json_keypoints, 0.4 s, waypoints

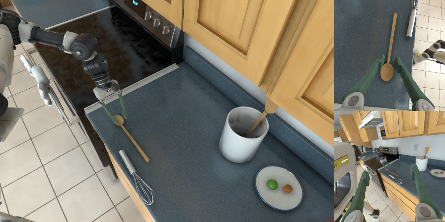R 447 -122 447, -10 99 -11, 99 10 -2, 124. L 286 564 68, 36 -37 -86, -70 -71 0, 30. Camera 594 -23 913, -10 61 -79, 99 16 -1
{"right": {"points": [459.1, -241.0, 460.1, 375.2, -129.7, 447.9, 518.4, -115.1, 445.6]}, "left": {"points": [242.2, 607.8, 170.3, 268.3, 546.3, 67.6, 303.4, 581.7, 67.4]}}

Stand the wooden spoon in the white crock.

{"right": {"points": [459.0, -241.1, 460.2, 375.2, -129.8, 448.0, 518.4, -115.2, 445.7]}, "left": {"points": [251.2, 597.6, 120.9, 272.2, 532.1, 17.6, 317.1, 577.3, 17.6]}}
